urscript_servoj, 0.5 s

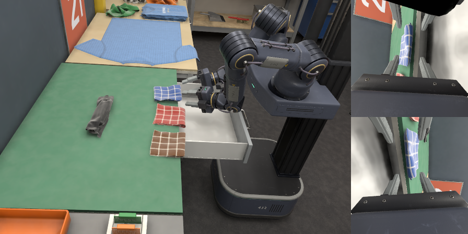R joints -67 92 -31 117 40 -60 -64, 475 17 759, 93 11 -34, 35 0 94, 50. L joints 20 69 1 125 -38 -73 -110, 474 110 759, 83 -47 -31, -35 0 -94, 50. Torso joints 475. Base. Camera 566 1132 1443, -4 -79 -61, -100 -1 7
servoj([-1.1644, 1.5990, -0.5377, 2.0454, 0.7031, -1.0552, -1.1173]) # right
rq_move(140) # right
servoj([0.3503, 1.2001, 0.0137, 2.1787, -0.6657, -1.2771, -1.9171]) # left
rq_move(139) # left
set_torso([0.475])
set_base([0.000, 0.000, 0.0000])

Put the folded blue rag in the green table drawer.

servoj([-1.1217, 1.5810, -0.5744, 1.9815, 0.6536, -0.9862, -1.1409]) # right
servoj([0.3192, 1.1811, 0.0362, 2.1220, -0.6209, -1.1945, -1.8702]) # left
